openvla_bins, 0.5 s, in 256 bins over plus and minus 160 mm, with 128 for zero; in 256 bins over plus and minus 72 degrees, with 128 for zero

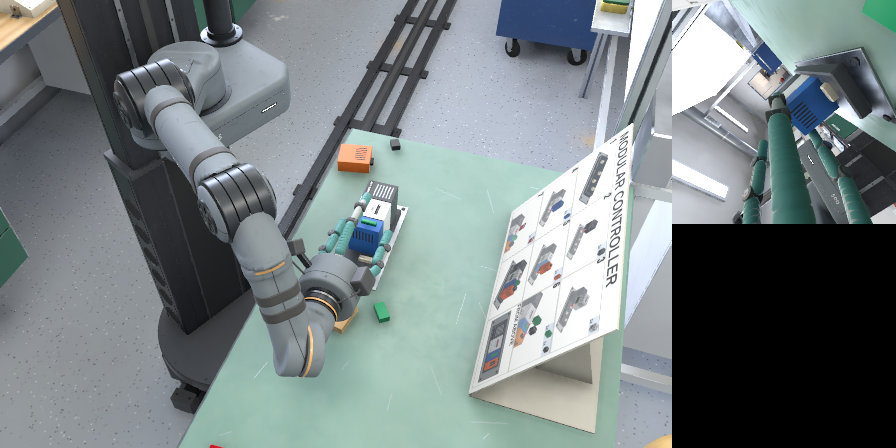R 51 -6 1134, 36 -64 68, 0 72 69, 83. Camera 934, -3 -68 -74

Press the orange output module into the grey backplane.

118 115 93 125 119 136 172
